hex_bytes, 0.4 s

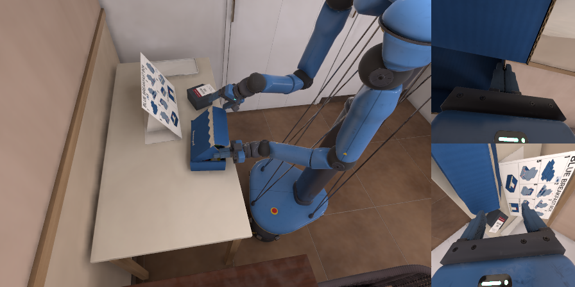R 31 761 793, -64 73 25, -76 -64 -10, 77. L 24 880 590, -99 5 -12, 12 4 -99, 6. Base. Camera 1002, 2 80 59, 100 -3 0

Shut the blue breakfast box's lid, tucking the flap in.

A2883C82BB049FC84E2F5800800800800800800FFF800800800
